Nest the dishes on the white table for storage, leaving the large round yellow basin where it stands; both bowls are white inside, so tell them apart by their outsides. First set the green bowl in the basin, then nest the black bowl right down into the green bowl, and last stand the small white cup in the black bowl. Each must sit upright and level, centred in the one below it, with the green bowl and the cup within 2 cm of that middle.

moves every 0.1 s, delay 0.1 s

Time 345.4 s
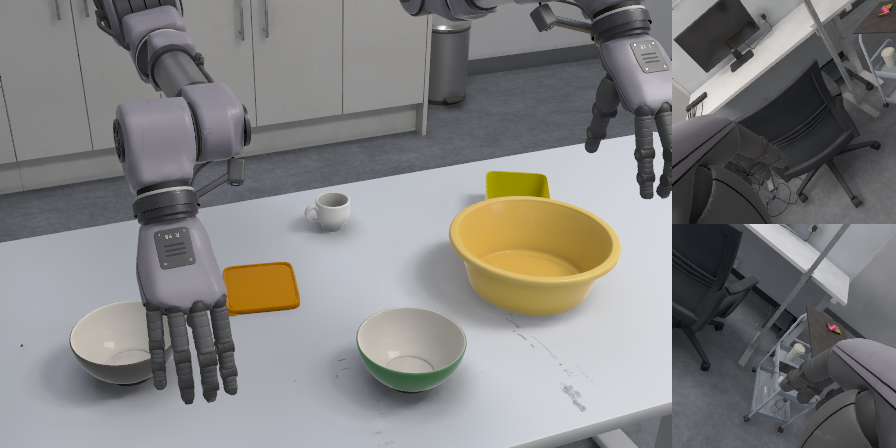C530 R466637428500600500535500406096t515488623i526605624m505606625r484606622l460602603e437578528 L580607473500600500465500594096t515512623i526395624m505394625r484394622l460398603e533579564

hold
R500503500 L500503500
R500509500e500509500 L500509500e500509500
R500518500e500518500 L500518500e500518500
R499525501e500523500 L500524500e500523500
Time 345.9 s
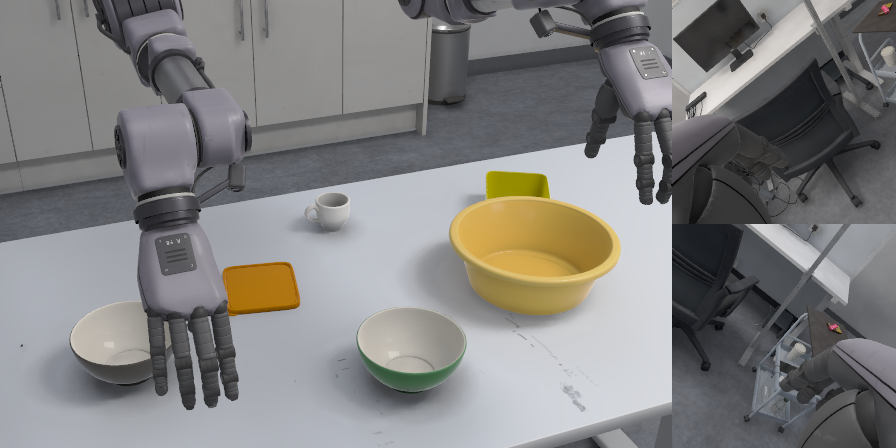C530 R466642428500600500535500406096t515488623i526605624m505606625r484606622l460602603e437582528 L580611473500600500465500594096t515512623i526395624m505394625r484394622l460398603e533583564

R500525500e500521499 L500525500e500522501
R500523500e500521499 L500524500e499521501
R500521500e500521500 L500522500e500521500
R500518500e500521501 L500517500e500520499
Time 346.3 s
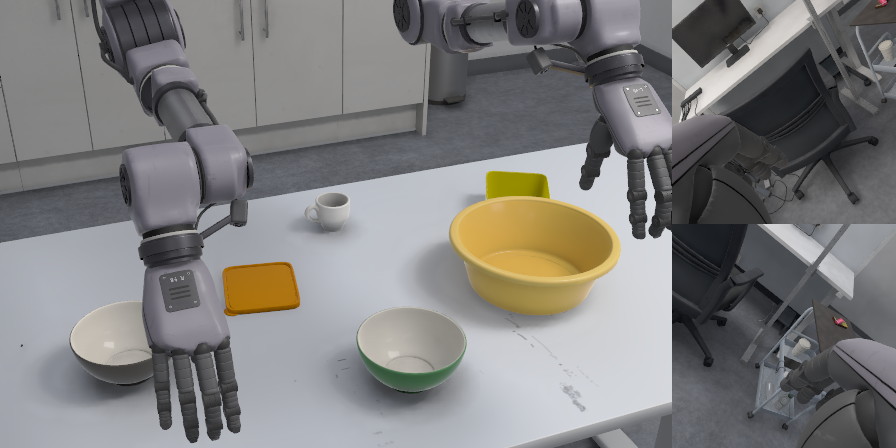C530 R466652428500600500535500406096t515488623i526605624m505606625r484606622l460602603e437591528 L580622473500600500465500594096t515512623i526395624m505394625r484394622l460398603e533592564

R500512500e500519501 L500511500e501518498
R500504500
hold
hold
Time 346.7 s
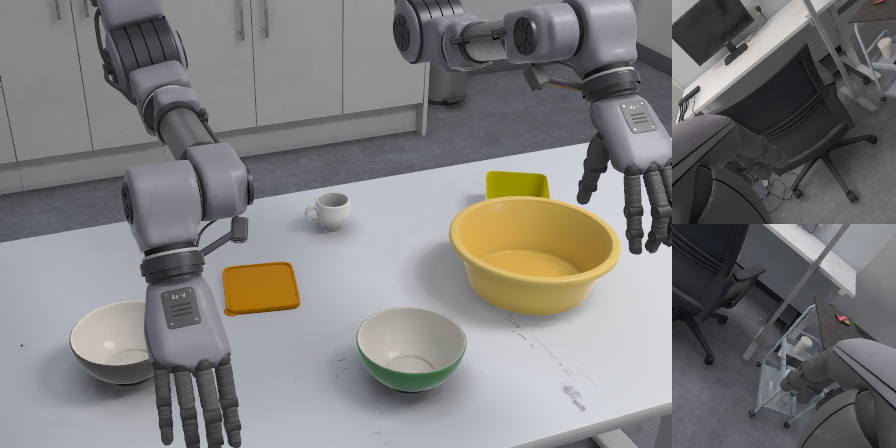C530 R466655428500600500535500406096t515488623i526605624m505606625r484606622l460602603e437595528 L580624473500600500465500594096t515512623i526395624m505394625r484394622l460398603e533596564

hold
hold
B496500496
B485501483
B472502466
